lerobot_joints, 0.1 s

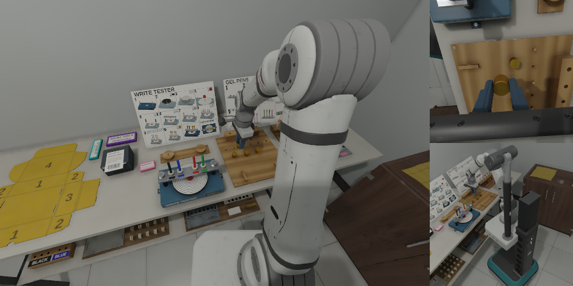R joints -5 17 118 -1 44 80, 503 35 995, 1 -1 -100, 96 27 0, 25. Torso joints 514. Base. Camera 3 150 1544, 68 0 -74, 0 -100 0
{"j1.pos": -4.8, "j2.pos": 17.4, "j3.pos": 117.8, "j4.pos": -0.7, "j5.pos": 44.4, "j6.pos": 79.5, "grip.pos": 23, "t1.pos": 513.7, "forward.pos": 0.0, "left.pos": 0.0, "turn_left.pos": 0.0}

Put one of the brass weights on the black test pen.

{"j1.pos": -11.9, "j2.pos": 13.1, "j3.pos": 119.1, "j4.pos": -0.3, "j5.pos": 47.7, "j6.pos": 86.3, "grip.pos": 16, "t1.pos": 513.7, "forward.pos": -0.3, "left.pos": 0.0, "turn_left.pos": 0.0}
